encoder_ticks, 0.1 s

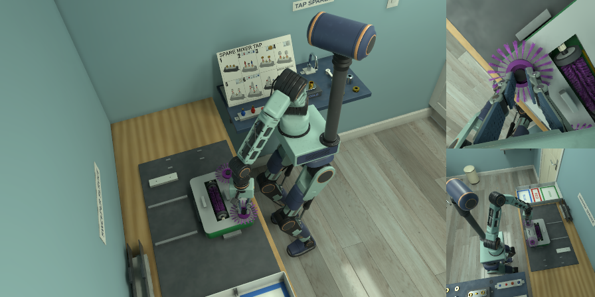R joints -63 34 -31 115 28 37 127, 381 273 102, 2 2 -100, 92 -40 1, 22. Torso joints 380. Base. Camera 595 1131 1490, -13 -66 -74, -95 30 -10
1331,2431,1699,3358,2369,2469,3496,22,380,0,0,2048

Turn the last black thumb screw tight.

1287,2446,1639,3358,2415,2485,3684,17,380,0,0,2048
